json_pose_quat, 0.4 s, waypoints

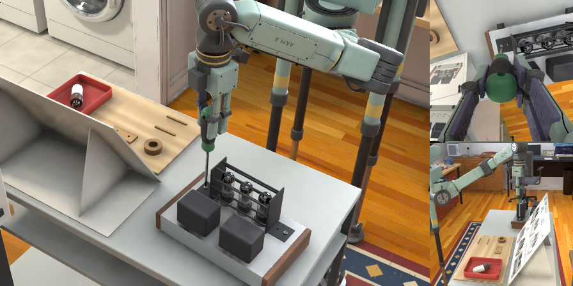R 724 -72 231, 0 0 -100, 38 92 0, 31. Base. Camera 1631 356 1037, -69 -32 -65, -45 89 4
{"arm": {"position": [0.724, -0.072, 0.231], "rotation": [0.001, 0.195, 0.981, 0.000], "gripper": 0.031}, "base": [0.000, 0.000, 0.000]}

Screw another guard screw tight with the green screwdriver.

{"arm": {"position": [0.724, -0.075, 0.231], "rotation": [0.001, -0.277, 0.961, 0.001], "gripper": 0.019}}
